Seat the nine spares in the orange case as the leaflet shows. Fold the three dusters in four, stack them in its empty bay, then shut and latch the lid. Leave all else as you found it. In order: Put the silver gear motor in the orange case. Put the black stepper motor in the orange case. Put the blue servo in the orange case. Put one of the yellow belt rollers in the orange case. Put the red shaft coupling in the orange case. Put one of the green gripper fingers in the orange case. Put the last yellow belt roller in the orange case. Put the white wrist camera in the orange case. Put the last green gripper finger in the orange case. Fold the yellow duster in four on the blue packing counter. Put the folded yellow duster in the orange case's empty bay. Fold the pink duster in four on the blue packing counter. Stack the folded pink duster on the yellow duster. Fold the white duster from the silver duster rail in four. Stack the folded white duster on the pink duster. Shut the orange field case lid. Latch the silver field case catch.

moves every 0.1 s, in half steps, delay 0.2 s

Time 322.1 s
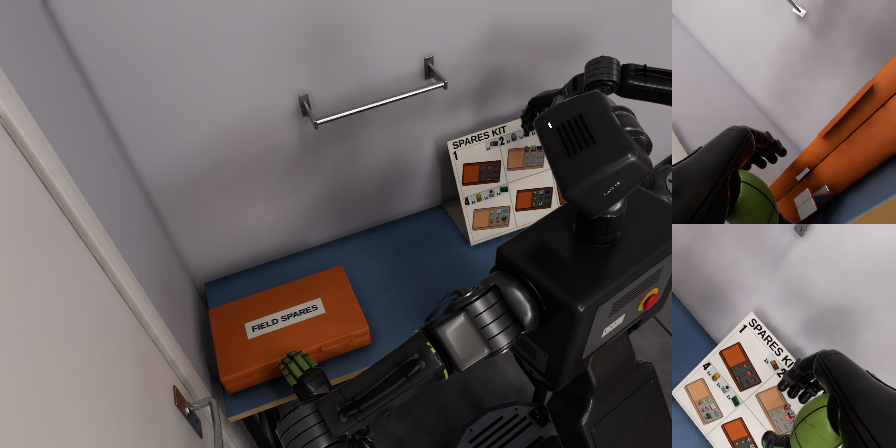C544 R594707518494600503443494582046t515517624i521577625m504577625r488578622l472580609e683682483 L437775410442551563519584449080t514501625i521406626m504406625r487405622l472404607e459703341

hold
L502498504
L502498508
L500498513
L498498514
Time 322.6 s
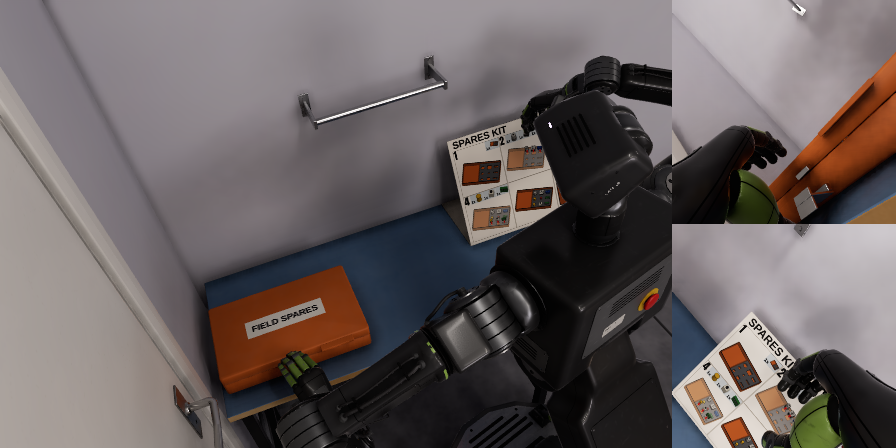C544 R594708518494600503443494582046t515517624i521577625m504577625r488578622l472580609e683682483 L437775411441551563519584449080t514501625i521406626m504406625r487405622l472404607e459703341

L497498512
L498498510
L500494504
L501490502
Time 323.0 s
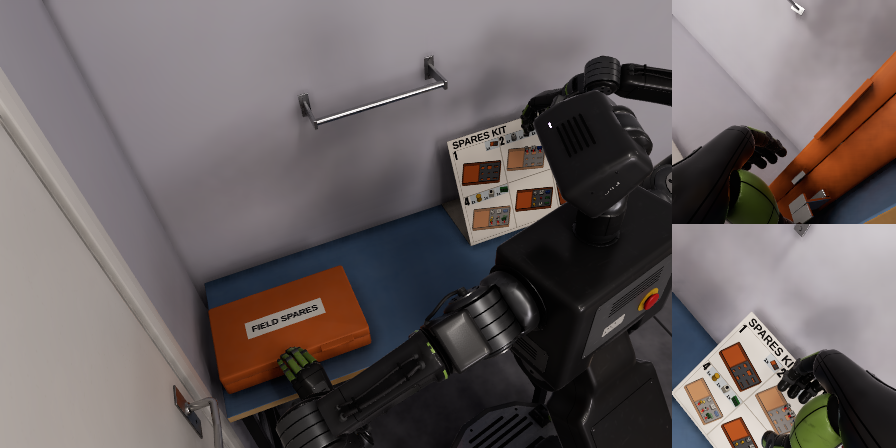C544 R594708518494600503443494582046t515517624i521577625m504577625r488578622l472580609e683682483 L436775414441551563519584449080t514501625i521406626m504406625r487405622l472404607e459703342

L500486500
L500484500
L500482500t501499500
L501482502
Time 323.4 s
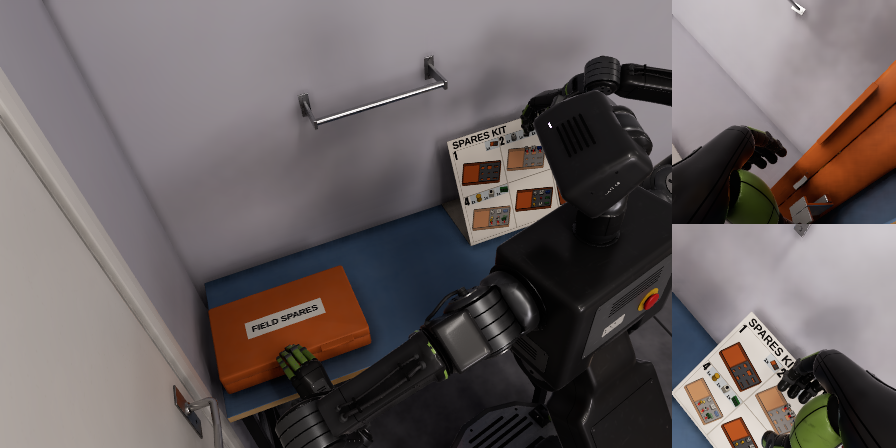C544 R594708518494600503443494582046t515517624i521577625m504577625r488578622l472580609e683682483 L436773414441551563519584449080t514501625i521406626m504406625r487405622l472404607e459702341

L500482504t501499499
L498482505
L499482507
L500484509
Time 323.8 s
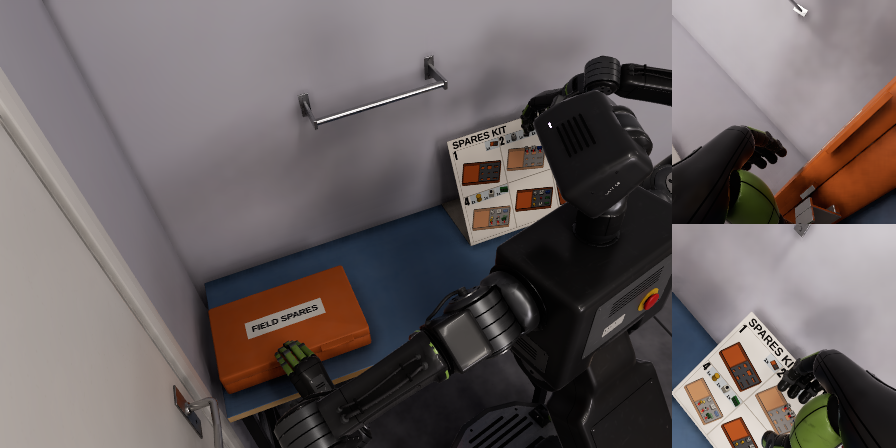C544 R594708518494600503443494582046t515517624i521577625m504577625r488578622l472580609e683682483 L436770415441551563519584449080t515501624i521406626m504406625r487405622l472404607e459700339

L499486507
L499486507
L498488510t500500501
L498490510
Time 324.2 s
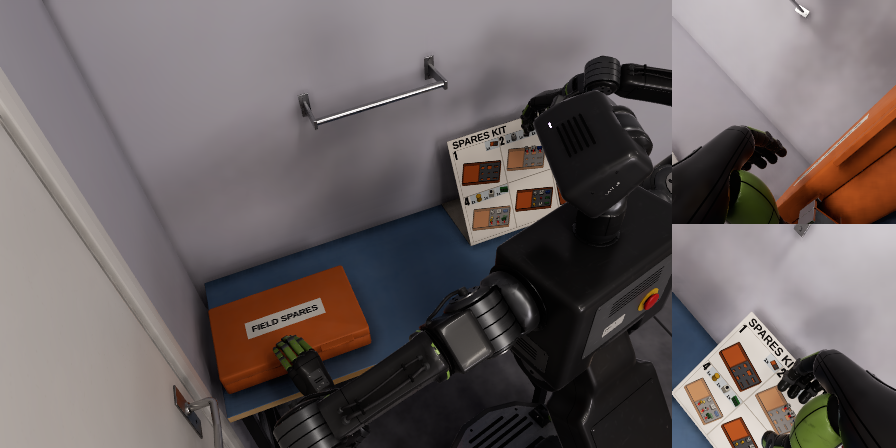C544 R594708518494600503443494582046t515517624i521577625m504577625r488578622l472580609e683682483 L435767416441551563519584449080t515501624i521406626m504406625r487405622l472404607e460698338

L497492508
L499492507
L499494507
L500496504
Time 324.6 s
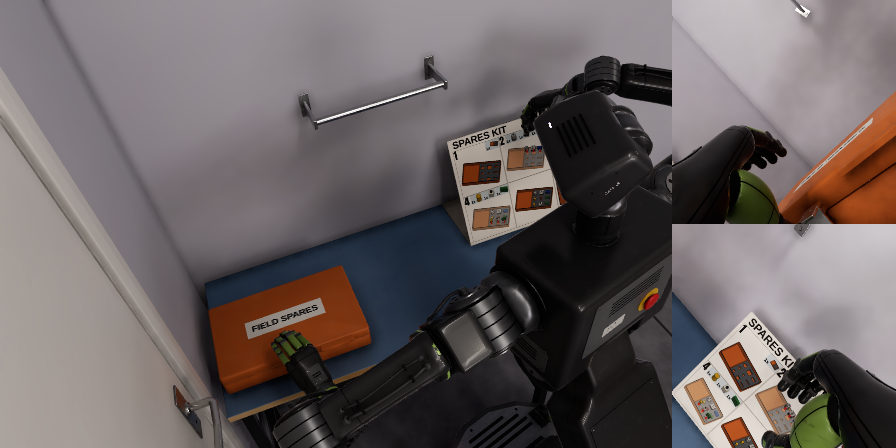C544 R594708518494600503443494582046t515517624i521577625m504577625r488578622l472580609e683682483 L435765418441551563519584449080t515501625i521406626m504406625r487405622l472404607e460697338

L500498504
Lt500499500
hold
L500498500501500502500t500498500
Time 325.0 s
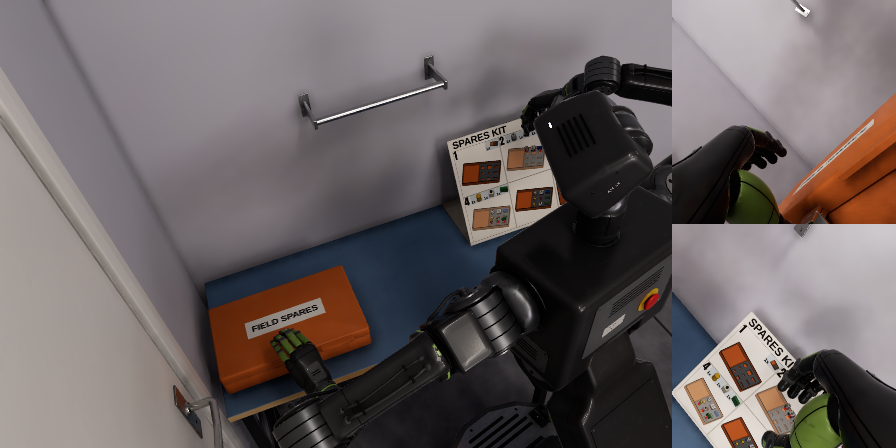C544 R594707518494600503443494582046t515517624i521577625m504577625r488578622l472580609e683682483 L435765419441551563519584449081t515502624i521406626m504406625r487405622l472404607e460697338

Lt500497500
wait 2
L501496502t500496501
L500494504
L500494504
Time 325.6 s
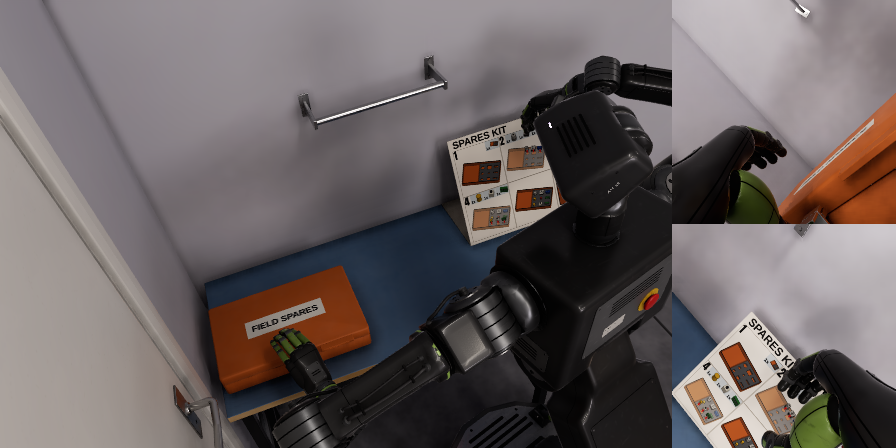C544 R594707518494600503443494582046t515517624i521577625m504577625r488578622l472580609e683682483 L434765419441551563519584449081t515502624i521406626m504406625r487405622l472404607e460697338

L500494504
Lt501494501
Lt501493501
hold
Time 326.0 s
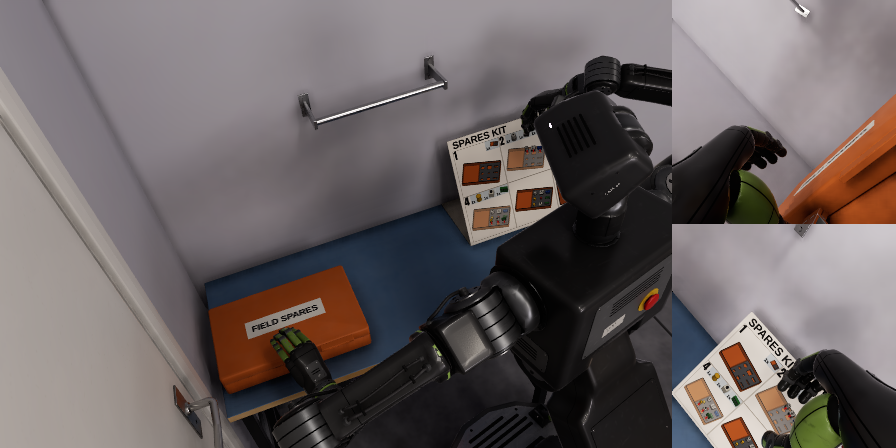C544 R594707518494600503443494582046t515517624i521577625m504577625r488578622l472580609e683682483 L434764419441551563519584449083t514504624i521406626m504406625r487405622l472404607e460697338

Lt501492501
Rt500494500i500505500m500505500r500505500l500505500 Lt501499502i500493500m500492500r500493500l500494497
Rt500483500i500517500m500517500r500516500l500516498 L500496500t502504500i500491499m500487500r500488500l500492496
Rt500476500i500524500m500523501r500526501l500523493 L502498495t502506500i500493499l500493496
Rt500481499i500519499m500522499r500523500 L504502489t501505499i500496499
Rt500487498m500513499l500508496 L506504484t500504499m500499500
Ri500504498r500504499 L510502473t499502499
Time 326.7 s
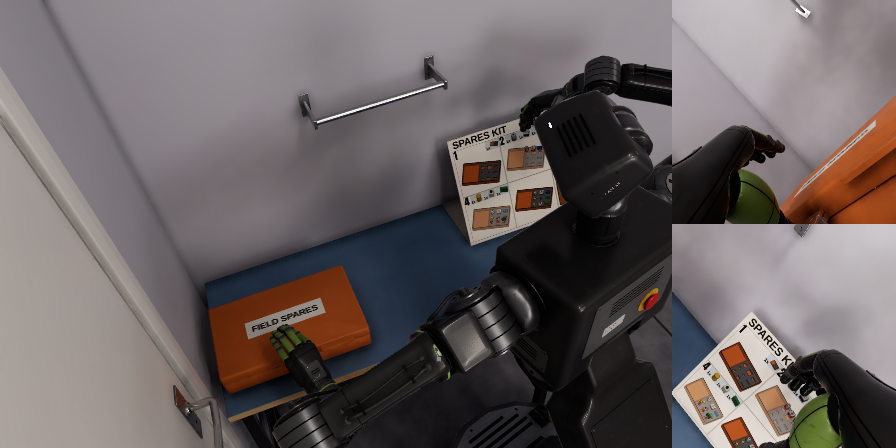C544 R594708518494600503443494582079t515500625i521595626m504593626r488594623l472597606e683682483 L435764419441551563519584450096t516508624i521399626m504395626r487394622l472398603e460697338

L512498464l499497498
L517492457
L519488451497500499500
L520478449494498496500
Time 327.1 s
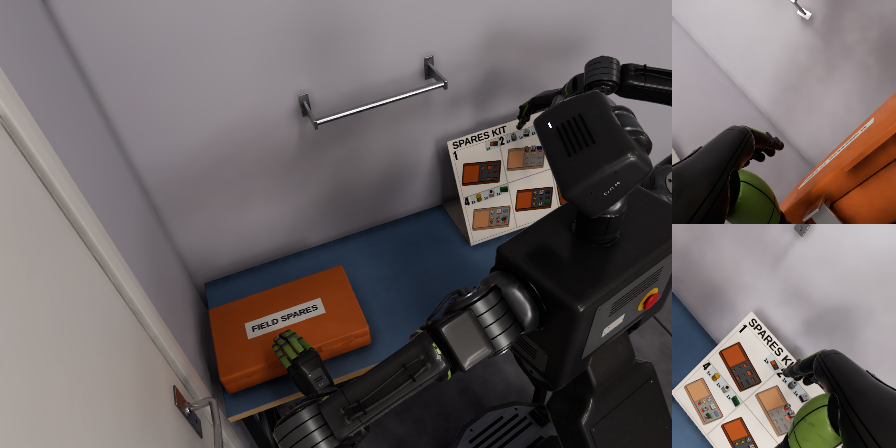C544 R594708518494600503443494582096t515488623i521601626m504606625r487607622l472604602e683682483 L436765414441551563519584449096t515511623i521394624m504393625r487394622l473399604e460696336

L520468449489498492500
L521462446486498489500
L520460449484498490500e537426456
L517466457487498491500e535438466
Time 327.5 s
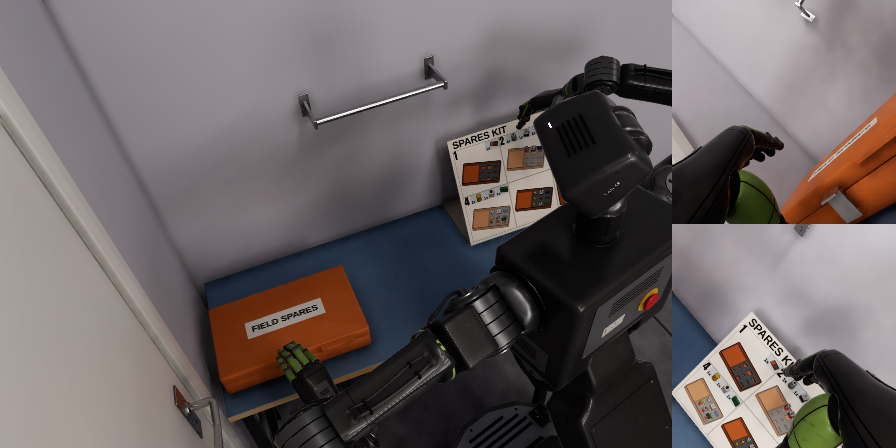C544 R594708518494600503443494582096t515487623i521602625m504606625r487607622l472604602e683682483 L441761403442555560522581446096t515512623i521394624m504394625r487394622l473399604e464687330

L512476470490498493500e528456476
L507488486
hold
hold
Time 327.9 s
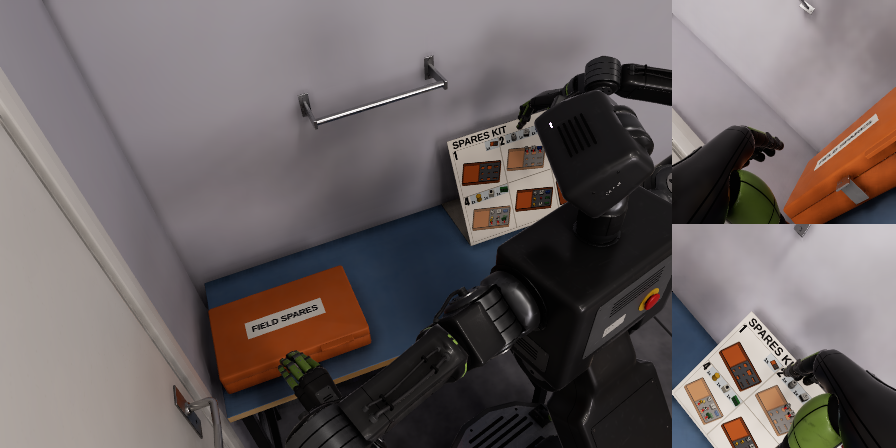C544 R594707518494600503443494582096t515487623i521602625m504606625r487607622l472604602e683682483 L444755394445564554528575440096t515512623i521394624m504394625r487394622l473399604e471674323

hold
hold
hold
R504500503
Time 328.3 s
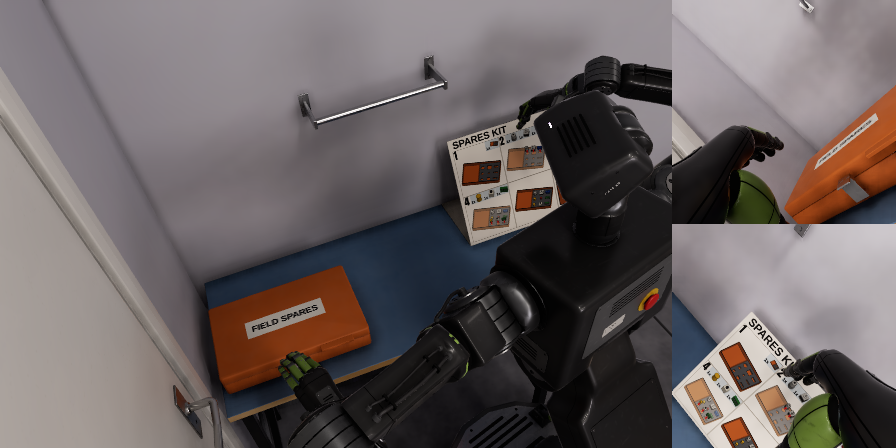C544 R594707518494600503443494582096t515487623i521602625m504606625r487607622l472604602e683682483 L445754393445565553529574439096t515512623i521394624m504394625r487394622l473399604e471673322

hold
L500498500
hold
hold
hold
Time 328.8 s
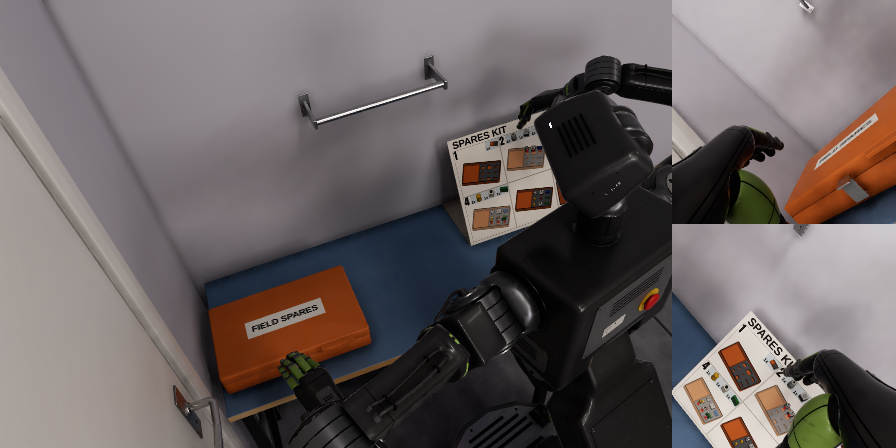C544 R594708518494600503443494582096t515487623i521602625m504606625r487607622l472604602e684682483 L445754393445565553529574439096t515512623i521394624m504394625r487394622l472399604e471673322

hold
hold
hold
hold
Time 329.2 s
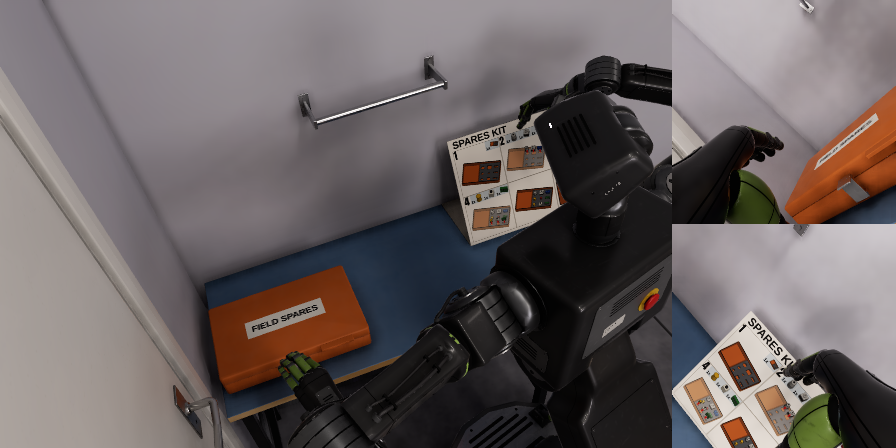C544 R594708518494600503443494582096t515487623i521602625m504606625r487607622l472604602e684682483 L445754393445565553529574439096t515512623i521394624m504394625r487394622l472399604e471673322

hold
hold
hold
hold
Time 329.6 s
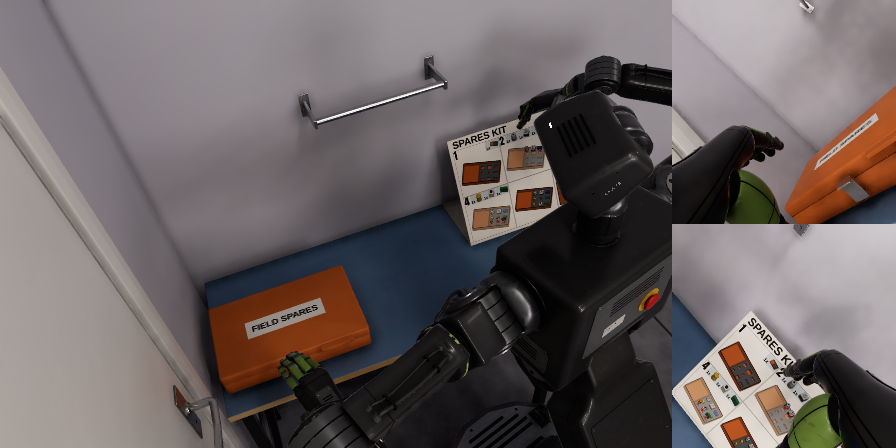C544 R594708518494600503443494582096t515487623i521602625m504606625r487607622l472604602e684682483 L445754393445565553529574439096t515512623i521394624m504394625r487394622l472398604e471673322

done
